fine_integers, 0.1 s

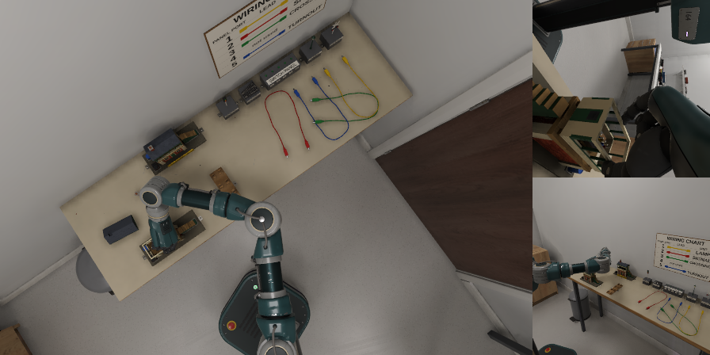R 518 -191 119, 22 60 -77, -92 38 4, 33, tips 14 14 124, 15 79 126, 6 45 63, -10 43 56, -22 42 51. Base. Camera 276 -451 1277, 6 -9 -99, -84 -54 0
51789,-19087,11912,-13987,21146,5438,3297,1447,1411,12429,1463,7940,12550,607,4477,6276,-1032,4296,5626,-2191,4175,5129,0,0,0

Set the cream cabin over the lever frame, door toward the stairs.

51849,-19106,11445,-13972,21160,5411,1767,1519,3214,12138,1660,6049,12249,608,4478,6267,-1067,4251,5575,-2120,4085,5208,6,-17,0
